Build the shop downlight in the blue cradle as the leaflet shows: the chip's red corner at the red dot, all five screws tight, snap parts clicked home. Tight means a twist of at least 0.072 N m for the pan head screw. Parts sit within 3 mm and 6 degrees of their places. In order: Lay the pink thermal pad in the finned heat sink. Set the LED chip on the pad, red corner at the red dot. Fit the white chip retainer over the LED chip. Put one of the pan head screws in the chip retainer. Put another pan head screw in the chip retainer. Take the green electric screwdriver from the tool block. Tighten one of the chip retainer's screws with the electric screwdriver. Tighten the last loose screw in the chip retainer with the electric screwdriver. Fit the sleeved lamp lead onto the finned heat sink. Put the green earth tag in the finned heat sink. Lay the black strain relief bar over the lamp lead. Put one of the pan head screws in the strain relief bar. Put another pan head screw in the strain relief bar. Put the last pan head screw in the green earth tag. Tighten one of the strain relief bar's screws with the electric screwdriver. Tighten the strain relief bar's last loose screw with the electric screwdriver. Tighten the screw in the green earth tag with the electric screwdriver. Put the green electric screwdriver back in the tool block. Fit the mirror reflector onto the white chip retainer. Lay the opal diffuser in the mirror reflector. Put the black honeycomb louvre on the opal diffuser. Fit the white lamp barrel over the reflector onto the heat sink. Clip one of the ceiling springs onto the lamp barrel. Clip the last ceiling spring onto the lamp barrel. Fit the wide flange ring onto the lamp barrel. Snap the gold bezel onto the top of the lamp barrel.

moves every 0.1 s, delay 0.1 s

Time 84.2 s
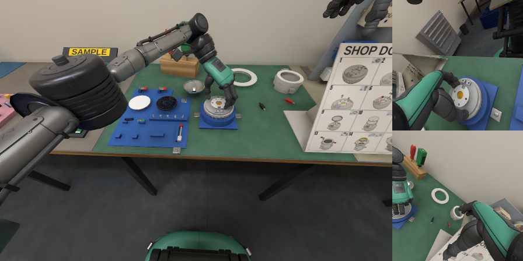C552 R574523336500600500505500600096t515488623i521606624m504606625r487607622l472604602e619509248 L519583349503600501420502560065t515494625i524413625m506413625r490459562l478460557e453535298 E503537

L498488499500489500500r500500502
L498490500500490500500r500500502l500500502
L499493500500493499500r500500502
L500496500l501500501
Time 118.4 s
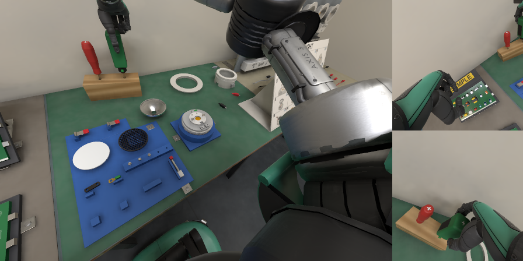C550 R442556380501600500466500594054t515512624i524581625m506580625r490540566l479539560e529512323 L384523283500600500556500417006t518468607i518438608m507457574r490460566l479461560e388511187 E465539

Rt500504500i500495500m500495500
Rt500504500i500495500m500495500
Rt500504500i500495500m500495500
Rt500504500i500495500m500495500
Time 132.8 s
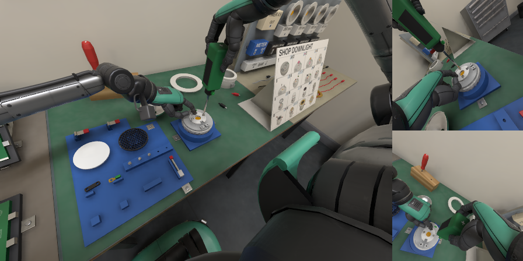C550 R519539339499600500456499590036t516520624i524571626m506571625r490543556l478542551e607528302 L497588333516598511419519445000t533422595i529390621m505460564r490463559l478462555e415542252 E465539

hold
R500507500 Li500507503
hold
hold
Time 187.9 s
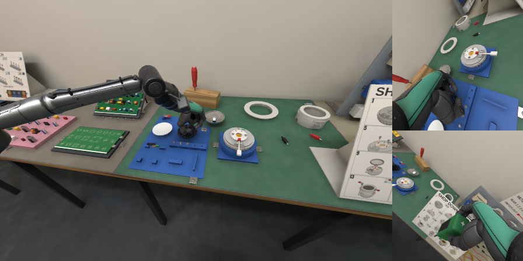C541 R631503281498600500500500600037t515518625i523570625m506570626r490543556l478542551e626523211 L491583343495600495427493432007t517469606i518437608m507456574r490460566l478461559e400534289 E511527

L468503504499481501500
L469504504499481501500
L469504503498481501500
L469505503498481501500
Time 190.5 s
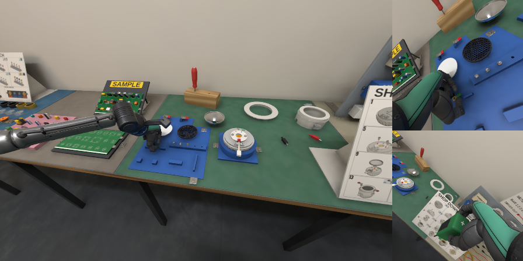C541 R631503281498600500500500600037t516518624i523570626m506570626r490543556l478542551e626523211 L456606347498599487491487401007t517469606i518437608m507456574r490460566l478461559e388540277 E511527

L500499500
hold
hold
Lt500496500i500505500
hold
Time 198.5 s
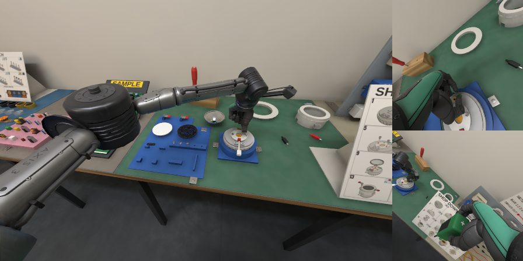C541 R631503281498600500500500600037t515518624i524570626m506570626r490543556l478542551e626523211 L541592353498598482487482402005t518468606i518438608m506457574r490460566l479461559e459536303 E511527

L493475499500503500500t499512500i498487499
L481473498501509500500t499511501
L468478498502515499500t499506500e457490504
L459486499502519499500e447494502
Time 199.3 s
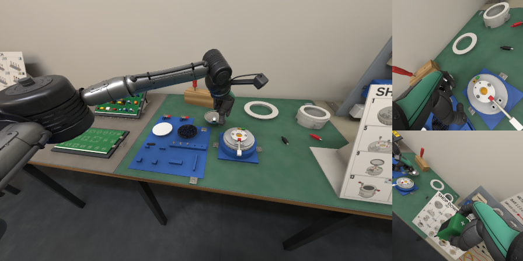C541 R631502281498600500500500600037t515518624i524570626m506570626r490543556l478542551e626523211 L521580352495599487456486411025t516481606i516424607m506456574r490460566l479461560e433532303 E511527

L457496499501520499500e456506486
L457498498501520498500e460506485
L457500498501520498500
L457500498501520498500
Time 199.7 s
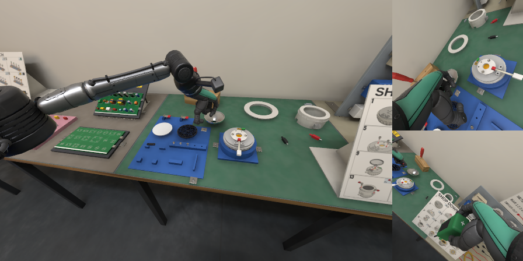C541 R631503281498600500500500600037t515518624i524570626m506570626r490543556l478542551e626523211 L504579352494599492432490427025t516481606i516424607m506456574r490460566l479461560e415534298 E511527

L457502498501520499500
L458503498501520498500
L457504499501520498500
L457505499501520498500
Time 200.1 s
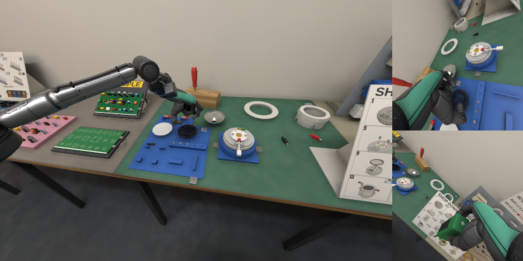C541 R631503281498600500500500600037t515518624i524570626m506570626r490543556l478542551e626523211 L487580351495600495415493449025t516481606i516424607m506456574r490460566l479461560e402538291 E511527

L457506499501520498500
L457507499501520498500e485503486
L456508499501520498500e488501489
L457510499501520498500
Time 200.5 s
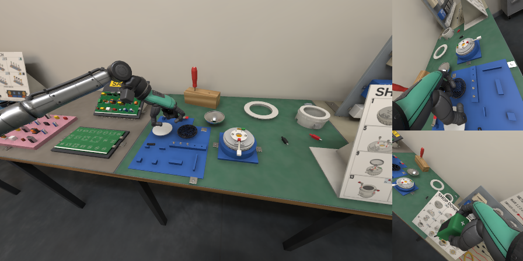C541 R631503281498600500500500600037t515518624i524570626m506570626r490543556l478542551e626523211 L467582351497600499403497477025t516481606i516424607m506456574r490460566l479461560e393540283 E511527

L458514498500519499500
L466521499500516499500
L475529499500512499500
L486533499500507500500
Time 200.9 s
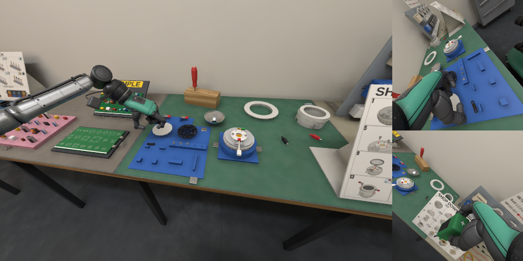C541 R631503281498600500500500600037t515518624i524570626m506570626r490543556l478542551e626523211 L452589350500600500400500502025t516481606i516424607m506456574r490460566l479461560e391544280 E511527

L493531500500503500500
L498527500
L500522500
L500513500
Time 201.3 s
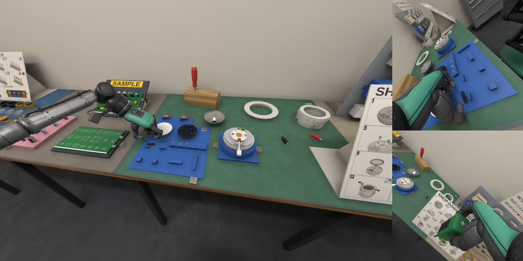C541 R631503281498600500500500600037t515518624i524570626m506570626r490543556l478542551e626523211 L450600350500600499400500506025t516481606i516424607m506456574r490460566l479461560e392546280 E511527

hold
hold
hold
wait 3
L500503499
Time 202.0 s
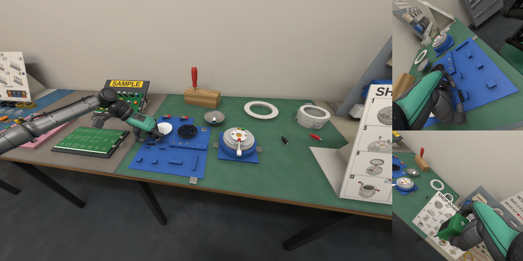C541 R631503281498600500500500600037t515518624i524570626m506570626r490543556l478542551e626523211 L450604350500600500400500506025t516481606i516424607m506456574r490460566l479461560e392548280 E511527

L500507500
L500507500
L500504500
hold
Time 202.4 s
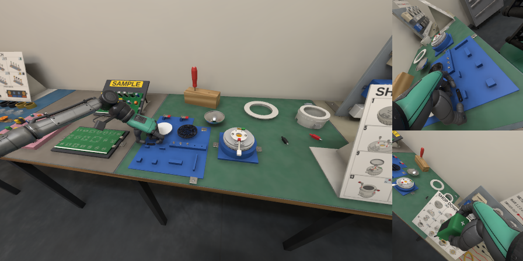C541 R631503281498600500500500600037t515518624i524570626m506570626r490543556l478542551e626523211 L450606350500600499400500506025t516481606i516424607m506456574r490460566l479461560e392548280 E511527

hold
hold
Lt501495500i501505500
hold
Rt501517497i499492498
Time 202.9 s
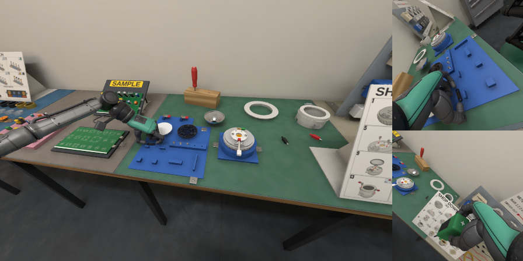C541 R631503281498600500500500600037t515518624i524570626m506570626r490543556l478542551e626523211 L450606350500600500400500506022t517479606i517427607m506456574r490460566l479461560e392548280 E511527

Li500504501
Li500504501
Lt500498500i500505500
Lt500501500i500501500
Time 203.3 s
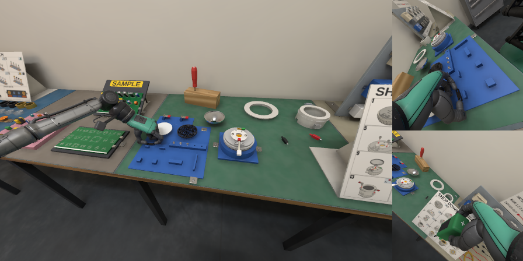C541 R631503281498600500500500600037t515518624i523570625m506570626r490543556l478542551e626523211 L450606350500600500400500506017t517477607i517432608m506456574r490460566l479461560e392548280 E511527

Lt500498499i501502499m500500499r500500499l500500499
Lt500497498i501503498m500500497r500500497l500500497
Ll501500497
Lt500496499i500505499m500500497r500500497
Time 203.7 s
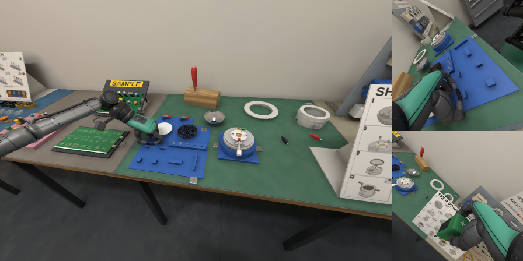C541 R631503281498600500500500600037t515518624i524570625m506570626r490543556l478542551e626523211 L450606350500600500400500506017t517476606i518431608m506456572r490460563l479461557e392548280 E511527

Lm500500497r500500497l501499498
Lm500500497l500500498
Li501505498m500500497r500500497l500500498
Lm500500497l500500498
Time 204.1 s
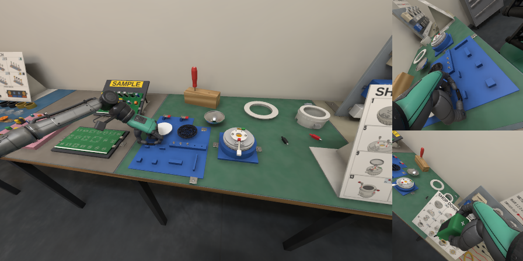C541 R631503281498600500500500600037t515518624i523570625m506570626r490543556l478542551e626523211 L450606350500600500400500506016t517476607i517432608m506456568r491460560l479460555e392548280 E511527

hold
L500494500m500499497r499499498l500499498
L501486499e499492501
L509475498500501500500
L519468496r500498499
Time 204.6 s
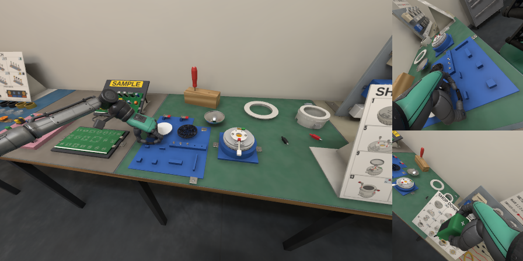C541 R631503281498600500500500600037t515518624i523570625m506570626r490543556l478542551e626523211 L450604350500600500400500506017t517476607i517432608m506455565r490459558l479459552e392547280 E511527

L533467493500502500500
L544469491500502500500
L551472490500503500500
L552472490e518492517
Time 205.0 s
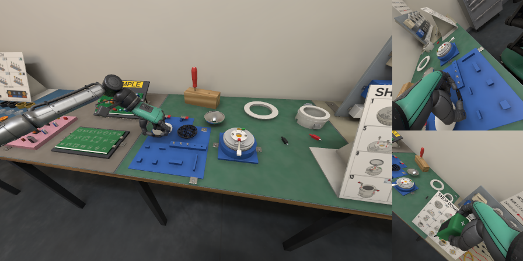C541 R631503281498600500500500600037t515518624i523570625m506570626r490543556l478542551e626523211 L464590348500600500400500509017t517476607i517432608m506455564r490457557l479459552e396544285 E511527

L552474490500502499500e520491518
L553478489500502499500e523492519
L555484488500503500500e527495519
L556487489500503500500e531495519
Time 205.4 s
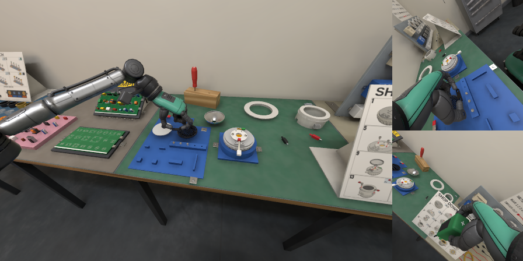C541 R631502281498600500500500600037t515518624i523570625m506570626r490543556l478542551e626523211 L486580343500600499401500512017t517476607i517432608m506455564r490457557l479459552e405541293 E511527

L556493489500503500500e533497518
L557499488500503499500e535499517
L557504488
L556507489501502500500
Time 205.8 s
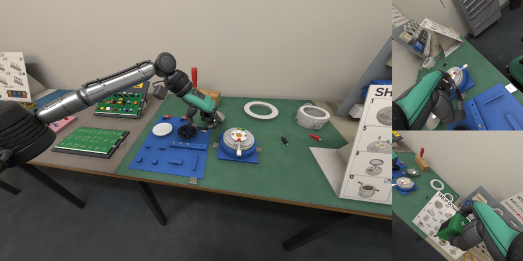C541 R631503281498600500500500600037t515518624i523570625m506570626r490543556l478542551e626523211 L509578339500600499401500516017t517476607i517432608m506455564r490457557l479459552e420540300 E511527

L555510489501503500500
L551512489e539503509
L536517492500501499500e527504505
L519519496
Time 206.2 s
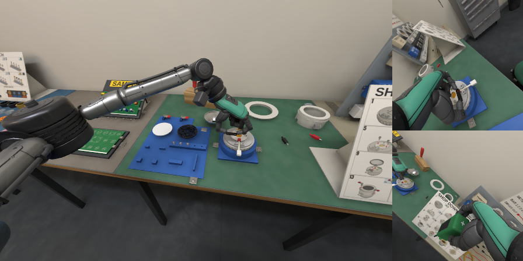C541 R631503281498600500500500600037t515518624i523570625m506570626r490543556l478542551e626523211 L528582335499600500402499519017t517476607i517432608m506455564r490457557l479459552e433541303 E511527

L506514499
hold
hold
hold
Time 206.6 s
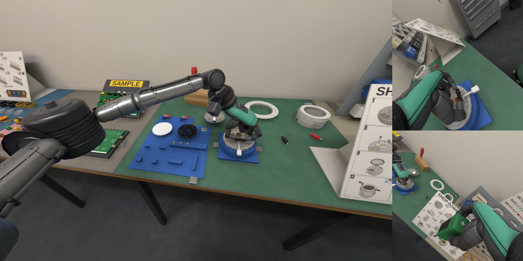C541 R631502281498600500500500600037t515518624i523570625m506570626r490543556l478542551e626523211 L534587334500600499402500519017t517476607i517432608m506455564r490457557l479459552e437543304 E511527

hold
hold
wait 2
L499502500
L499504500
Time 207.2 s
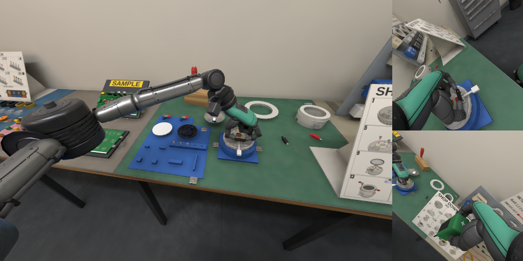C541 R631502281498600500500500600037t515518624i523570625m506570626r490543556l478542551e626523211 L534587334500600499402500519017t517476607i517432608m506455564r490457557l479459552e436543304 E511527

L499506500500499500500
L499505500
L499504500
L500503500
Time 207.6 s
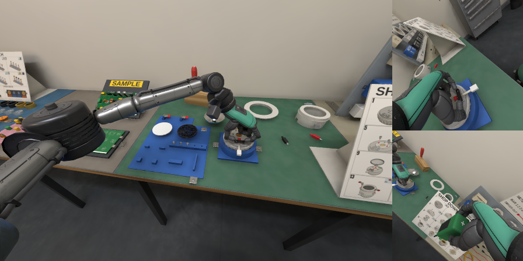C541 R631502281498600500500500600037t515518624i523570625m506570626r490543556l478542551e626523211 L533589334500600499402500518017t517476607i517432608m506455564r490457557l479459552e436544303 E511527

hold
hold
hold
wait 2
L499499499501499500500
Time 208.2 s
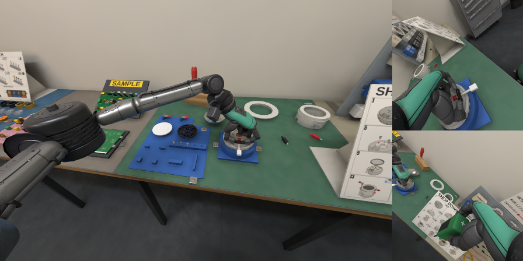C541 R631502281498600500500500600037t515518624i523570625m506570626r490543556l478542551e626523211 L533590334500600499402500518017t517476607i517432608m506455564r490457557l479459552e436544303 E511527

hold
L499500499501500500500
hold
hold
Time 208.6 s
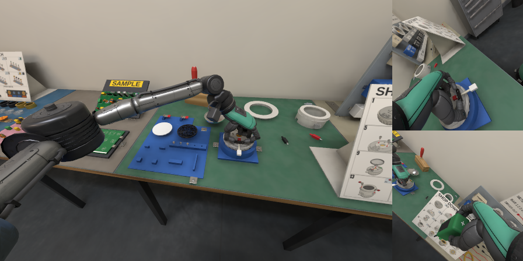C541 R631502281498600500500500600037t515518624i523570625m506570626r490543556l478542551e626523211 L533590334500600501402500518017t517476607i517432608m506455564r490457557l479459552e436544303 E511527

L500499500
hold
hold
hold
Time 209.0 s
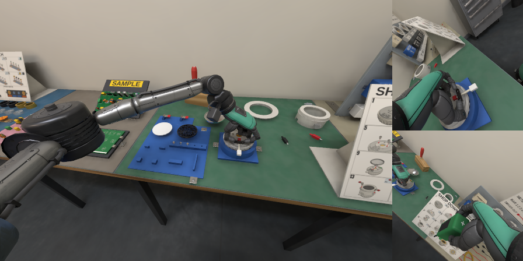C541 R631502281498600500500500600037t515518624i523570625m506570626r490543556l478542551e626523211 L533590334500600501402500518017t517476607i517432608m506455564r490457557l479459552e436544303 E511527

Lt500498499i500502500
Lt500499500i500501500
Lt500501500i500499500
Lt500502500i500498500
Lt500503500i500497500
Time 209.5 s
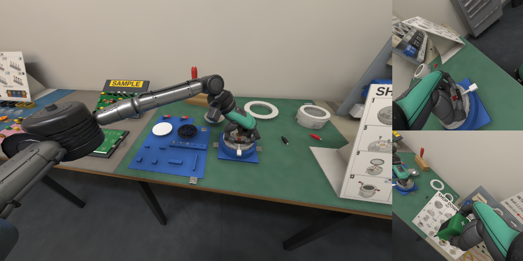C541 R631502281498600500500500600037t515518624i523570625m506570626r490543556l478542551e626523211 L533590334500600501402500518017t517476607i517432608m506455564r490457557l479459552e436544303 E511527

Lt499505500i499494500m500501504r500502503l500501502
Lt499503500m500501507r500503504l501502503
Lm500501507r500503504l500501505
Lm500500505r500500505
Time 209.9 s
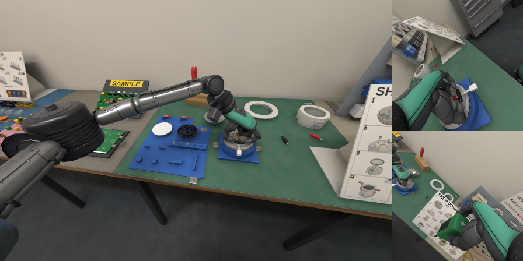C541 R631502281498600500500500600037t515518624i523570625m506570626r490543556l478542551e626523211 L533590334500600501402500518024t516481607i516426608m506457570r490460560l479461554e436544303 E511527

Li500500499m500500503l500500503
Lm500500502r500499503
Lr500500502l500500502
hold
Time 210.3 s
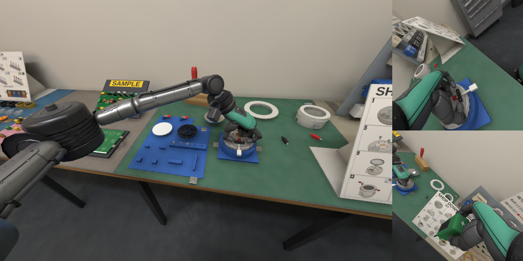C541 R631502281498600500500500600037t515518624i523570625m506570626r490543556l478542551e626523211 L533590334500600501402500518024t516481607i516425607m506457574r490460566l478461559e436544303 E511527

hold
L497488500500498500500t501495499i501505500
L491477501500496500500t501489499i501511500l501500500
L479474505500490500500t500498500i500501500
L467482508500485500500t500498499i500502499m500500498r500500498l501500498
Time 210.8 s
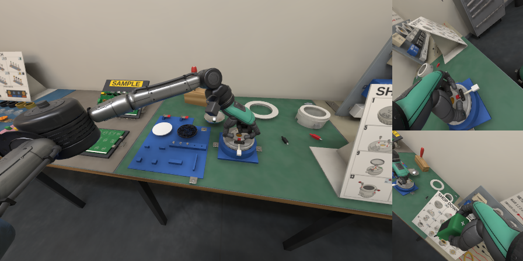C541 R631503281498600500500500600037t515518624i523570625m506570626r490543556l478542551e626523211 L530584335500600501401500512014t517474606i517432608m506457574r490460566l479461559e431541303 E511527

L460490510500481500500t500501500i500504500m500500501r500500501l500501500e460490490
L458495510500480500500t501498500i501504500m500500501r500500501l500500501e460491488
L458498510499480500500t501497501i501504501e462493486
L459502510499481500500t500496500i500503500
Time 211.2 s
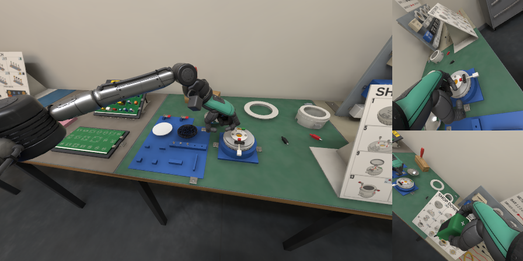C541 R631502281498600500500500600037t515518624i523570625m506570626r490543556l478542551e626523211 L515581339500600501401500488013t517474606i518434607m506457574r490460566l479461559e419538300 E511527

L459504511500481500500t500497500i500502500
L459507510500480500500t500501500
L459513510499480500500t500499499i500503499m500500499r500500498l500500499
L461519510499482500500t500499500i500501500m500499500r500500499l500500499
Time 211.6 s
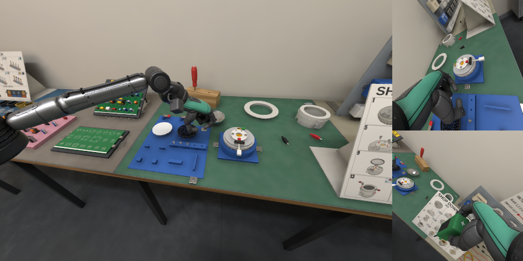C541 R631502280498600500500500600037t515518624i523570625m506570626r490543556l478542551e626523211 L499583343500600500408500461010t517471607i518436608m506457574r490460566l479461560e405538293 E511527

L470526508500486500500i500501500
L480530505500491500500t500499500i500499500m500500501r500500501l500500501e490505491
L490530502500495501500
L496524501
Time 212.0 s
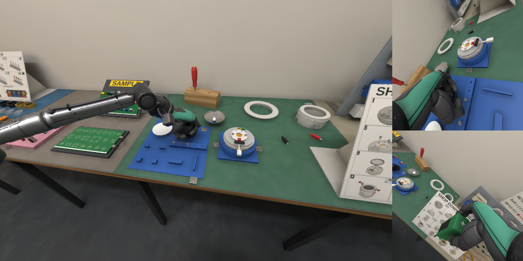C541 R631503281498600500500500600037t515518624i523570625m506570626r490543556l478542551e626523211 L488595346500600500417500445007t517469606i518437607m506457574r490460566l478461560e397541287 E511527

L499515499
hold
hold
hold
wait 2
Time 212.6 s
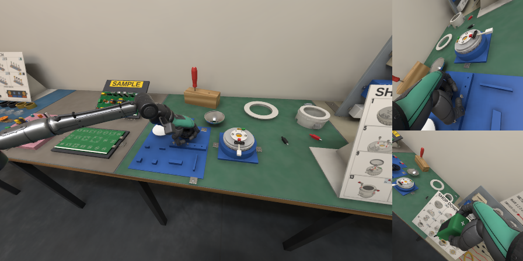C541 R631503281498600500500500600037t515518624i523570625m506570626r490543556l478542551e626523211 L487599346499600500417499444007t517469606i518437607m506457575r490460566l478461560e397542287 E511527

hold
L500504500
L500508500
L500508500
L500505500500500499500
hold
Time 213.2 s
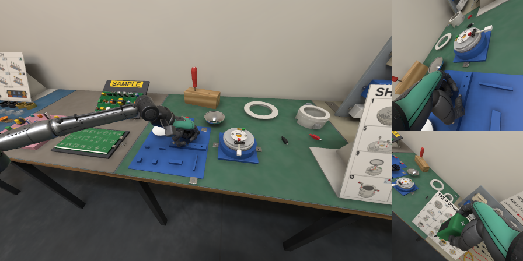C541 R631503281498600500500500600037t515518624i523570625m506570626r490543556l478542551e626523211 L488602346499600500417499445007t517469606i518437607m506457575r490460566l478461560e398543287 E511527

hold
hold
Lt500495500i500504500
hold
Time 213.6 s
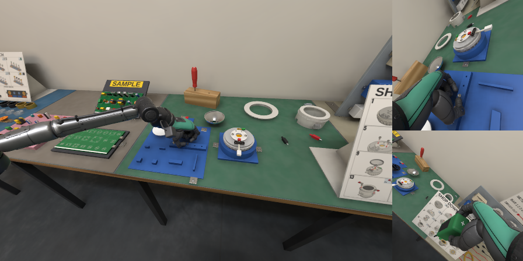C541 R631503281498600500500500600037t515518624i523570625m506570626r490543556l478542551e626523211 L488602346500600500417500445007t517469606i518437607m506457575r490460566l478461560e398543287 E511527

Li500504500
Li500505500
hold
Lt500499500i500505500
